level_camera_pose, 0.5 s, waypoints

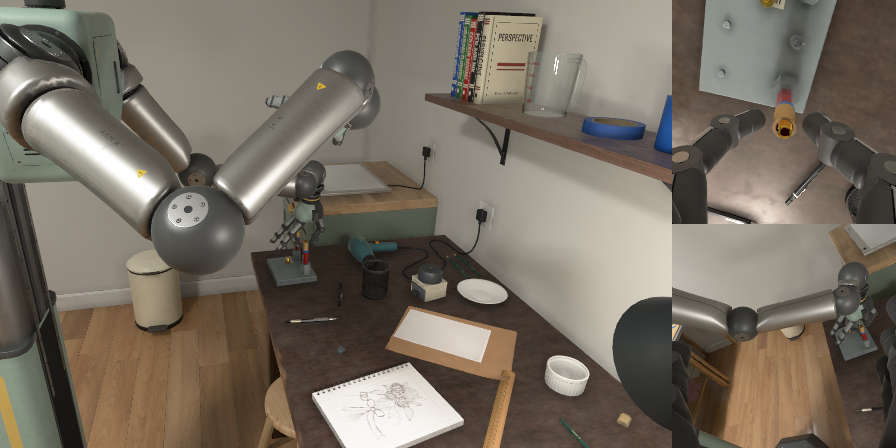R -49 166 944, -35 25 90, 89 38 24, 126, tips 0 -75 145, 23 74 147, 0 74 147, -23 74 147. L -76 629 1372, -9 99 13, 88 2 47, 25, tips 0 22 145, 23 -100 132, 0 -20 147, -23 -99 132. Base. Camera 1520, 1 38 92, 100 -3 0
R488542486465525590589538524126t500500500i500500500m500500500r500500500 L481657593491599513588502547025t500500500i500500500m500500500r500500500 B500500500

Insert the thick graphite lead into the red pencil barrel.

L480657594494598518593498538003t500493497i500499499m500511496r500497498
